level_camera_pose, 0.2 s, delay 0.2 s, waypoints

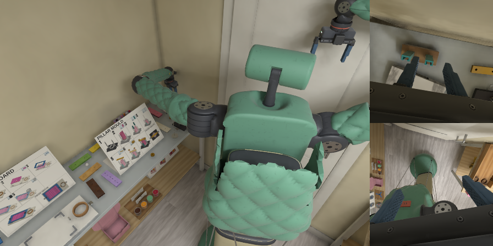R 569 506 899, 0 100 0, 98 0 -21, 110. L -148 1175 1634, 12 98 15, 76 0 -65, 46. Base. Camera 1289, -3 69 72, 100 4 0
R642627475500600500598500479110 L463794658512598515576500435046 B500500500

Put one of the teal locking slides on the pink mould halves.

L463795659512598515576500435040
